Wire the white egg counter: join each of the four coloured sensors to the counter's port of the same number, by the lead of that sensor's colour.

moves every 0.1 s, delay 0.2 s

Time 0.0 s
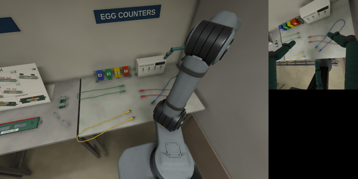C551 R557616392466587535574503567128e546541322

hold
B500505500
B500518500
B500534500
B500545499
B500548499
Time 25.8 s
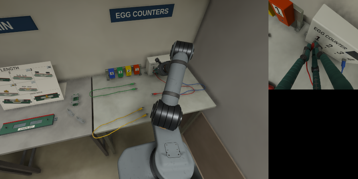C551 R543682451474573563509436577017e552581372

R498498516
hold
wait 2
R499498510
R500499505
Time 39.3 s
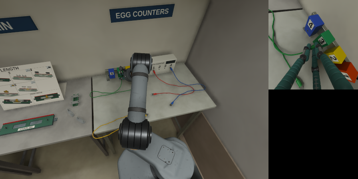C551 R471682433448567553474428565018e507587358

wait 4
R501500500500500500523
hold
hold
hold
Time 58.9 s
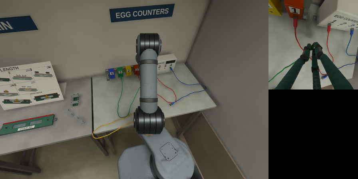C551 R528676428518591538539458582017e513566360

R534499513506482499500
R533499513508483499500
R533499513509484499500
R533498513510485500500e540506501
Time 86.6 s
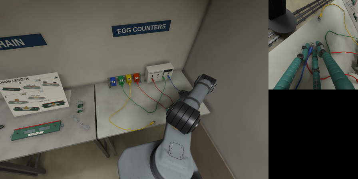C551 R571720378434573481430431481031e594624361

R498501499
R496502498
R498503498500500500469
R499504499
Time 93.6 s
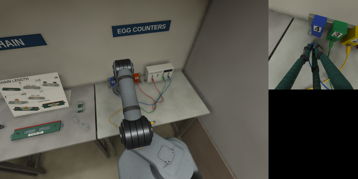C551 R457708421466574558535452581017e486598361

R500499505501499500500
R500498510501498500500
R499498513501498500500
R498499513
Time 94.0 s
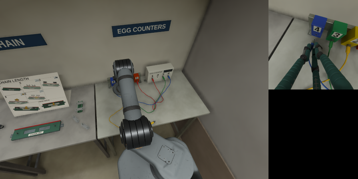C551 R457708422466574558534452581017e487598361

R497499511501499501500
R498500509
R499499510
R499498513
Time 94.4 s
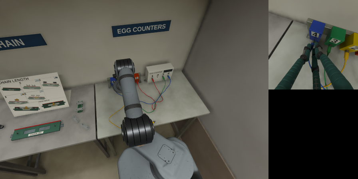C551 R456707427465573558532451581017e487599363

R498497518
R498498519
R498498519
hold
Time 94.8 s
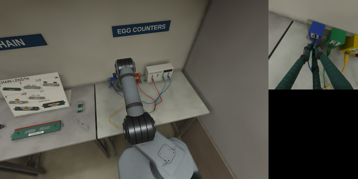C551 R456707430464575556531453583016e488599366

hold
hold
hold
R499498519
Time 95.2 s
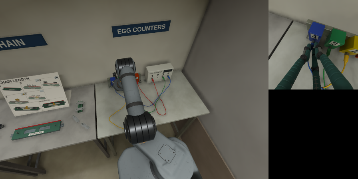C551 R455707431464575556531453583016e488599367

R498499520504503501500
R498499521
R498499522
R498498522
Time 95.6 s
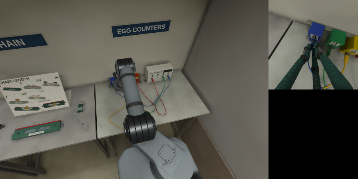C551 R455707431464575556531453583016e487599367

hold
hold
hold
R500498512
R501498504
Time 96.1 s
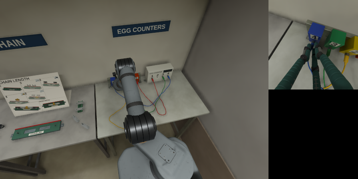C551 R455707432464575556531453583016e488600367

R501498500
R501498498
R502498497
hold
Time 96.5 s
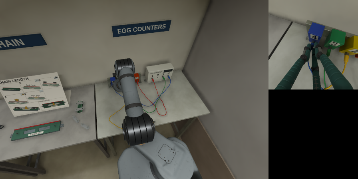C551 R456707429465573559533451581016e488599364

hold
hold
R502498497500500500516
hold
R501499497
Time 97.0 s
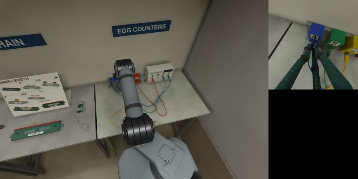C551 R456707429465572559533451580016e487600363

hold
hold
hold
hold
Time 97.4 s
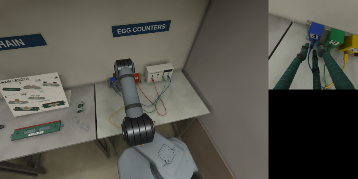C551 R456707429465572559533451580032e487599363

hold
hold
R505489492500501499500
R512478483500503498500e500475483
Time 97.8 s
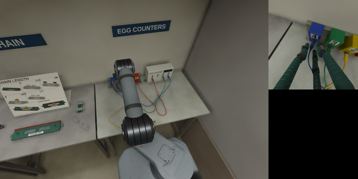C551 R456707429465572559533451580032e487599363

R521476472499507496500
R528482463499512494510
R534494461499515492500
R537503461498516491500
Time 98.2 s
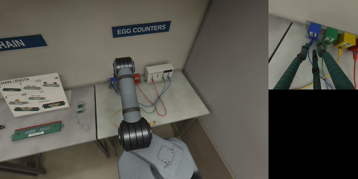C551 R461701422470574561536450579032e487592357

R538506461498516491500
R537505461499517490500
R536505462499518490500
R535505462498518490500
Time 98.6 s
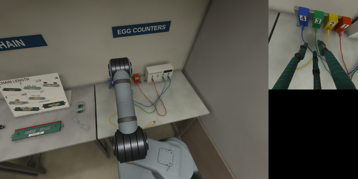C551 R476700405492577564547447570042e484586347

R535505463498518490500
R534505463498517490500
R534504463498517490500
R534504462499518490500
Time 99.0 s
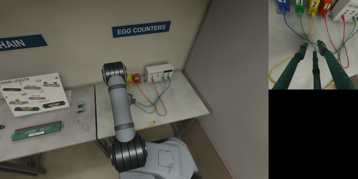C551 R491702389518577561556441558042e479586340

R535504461499518490500
R536504461499518490500
R536504460498517490500
R537505458498517491500
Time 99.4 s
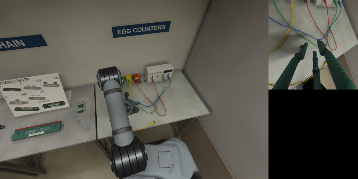C551 R506704373543574552561434545042e474590337

R537509458499516491500
R535514462499514492500
R525520475499511494500
R514523487499508496500
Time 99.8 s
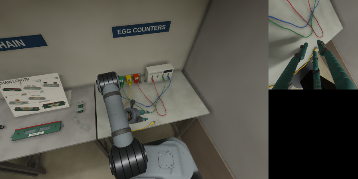C551 R522706356563568538561427531042e472598337

R506516495
R501506499500501499500
hold
hold
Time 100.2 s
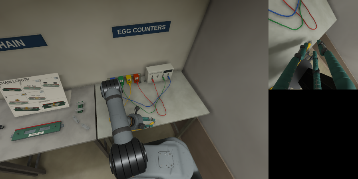C551 R529715348571564529559423524042e473610339

R502508502500500500485
R503516504
R504517504
R504514503
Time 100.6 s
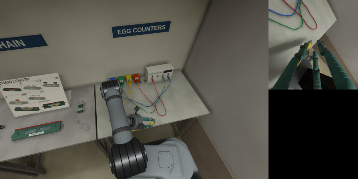C551 R529716349571564529559423524041e473612340

R503509501
R501505500500500501473
R500503500
R500502500
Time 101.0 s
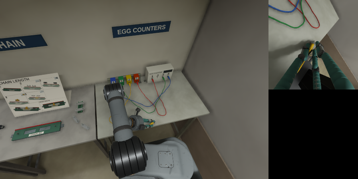C551 R531722350571564529559423524026e475618341

hold
hold
R500501500
hold
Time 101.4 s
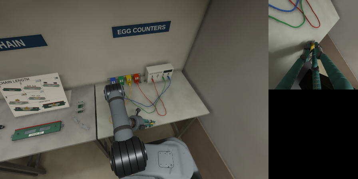C551 R531723350571564529559423524017e475618342

hold
hold
hold
hold
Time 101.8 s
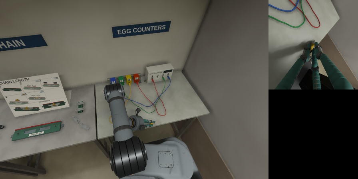C551 R531723350571564529559423524016e475619341

hold
hold
R500486501499497501500
R500471503498494503500
R503463511497491505500
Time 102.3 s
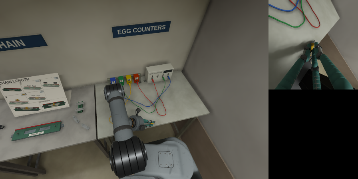C551 R531721350570565530559424526016e476616341

R507463522497489506500
R512475535496487507500
R515488545495485507500
R516496550495483507500
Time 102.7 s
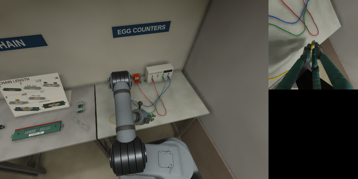C551 R532707357560571536561430537016e484600343

R516498549496483506500
R516498548497482505500
R516498549498481504500
R516498549499481503500
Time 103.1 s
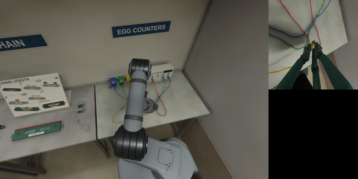C551 R539705377544579543555438556016e505589350

R516498549500481501500
R516498549502482500500
R516498549503482499500
R516497549505482499500
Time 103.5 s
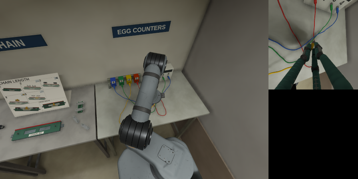C551 R546704398529580552538441571016e522586356

R516497549507482499500
R516497550508483499500
R516498551509483499500
R514503551510484499500
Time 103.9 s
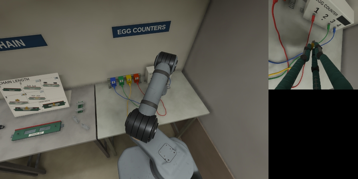C551 R553702420516576563518435574016e535588361

R511508549509486500500
R505514538507490500500
R500517525505493500500
R497512513
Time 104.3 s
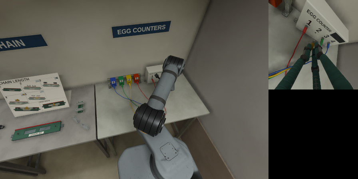C551 R558704441502567574501426567016e547598367

R498504504502499500500
hold
hold
hold
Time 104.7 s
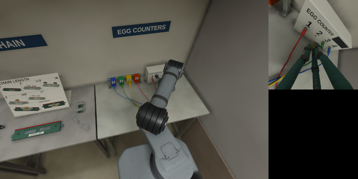C551 R558708445499564577498423564016e550606370

R499501505
R497501510
R496500513
R497500513
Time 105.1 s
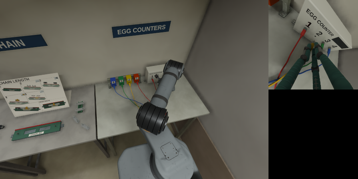C551 R558708447498564577498423564016e550607370

R498500510
R498499508
R498498509
R498497514501499500500
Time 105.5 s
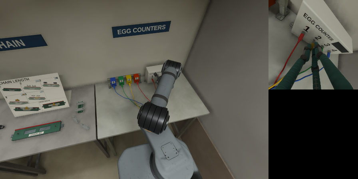C551 R556709452498565576498424565016e548608372

R498497517
R498497518
hold
R499497515
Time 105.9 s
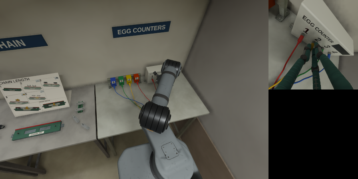C551 R555709455498566575498425566016e547608374

hold
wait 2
R498497517503500499500
R498497518502499499500
R498497520502499499500
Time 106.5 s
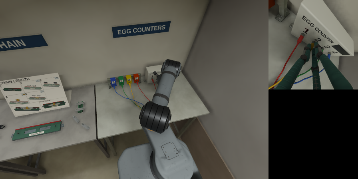C551 R556709455498567574498426567016e547608375

R497497521
R497497522
hold
hold
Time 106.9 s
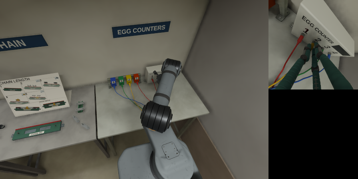C551 R556708456497569573497427569016e548608376

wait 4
R499497512
R500497503
R501498499
R501498497
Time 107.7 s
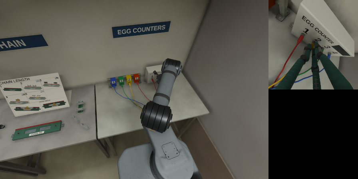C551 R555708455497568573497427568016e547607375

R501498496
hold
hold
hold
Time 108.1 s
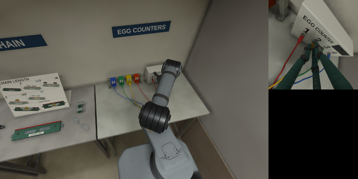C551 R555709453497566575496425566016e548608372

R501499496500500500516
hold
hold
hold
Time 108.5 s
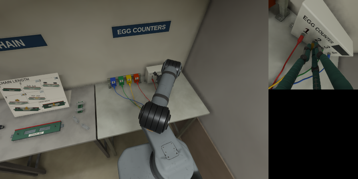C551 R556708453497566575496425565021e548608373

hold
hold
hold
hold
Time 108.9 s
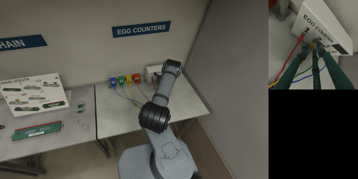C551 R556708452497566575496425566032e548607373

hold
R500491492
R501481483
R502473475
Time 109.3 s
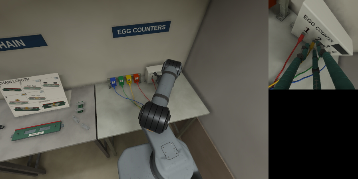C551 R556708452497566575496425566032e548607373

R503470470500500500538
R505469468
R506470469
R506475474
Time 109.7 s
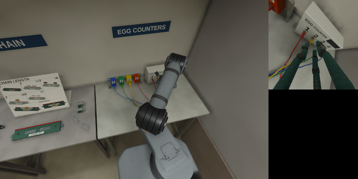C551 R557696441498565576497424565036e549595368

R504482481
R502491490
hold
hold
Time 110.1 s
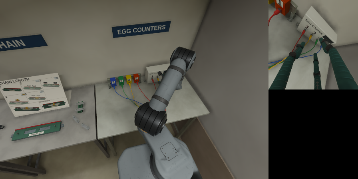C551 R559686431498565576497424565069e552583361

hold
hold
hold
hold
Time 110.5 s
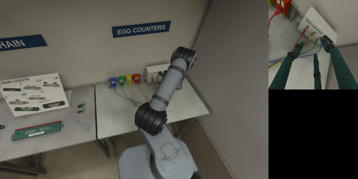C551 R559686430497566575497425566070e552582360

hold
hold
hold
hold
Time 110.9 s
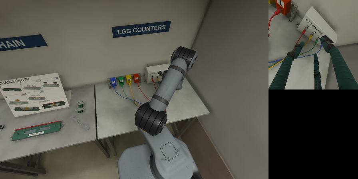C551 R559686430497566575497425566070e552582360

hold
hold
hold
hold
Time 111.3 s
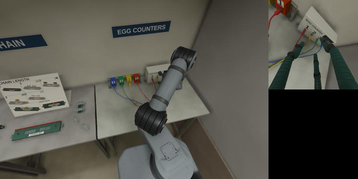C551 R559686430497566575497425566070e552582360

done
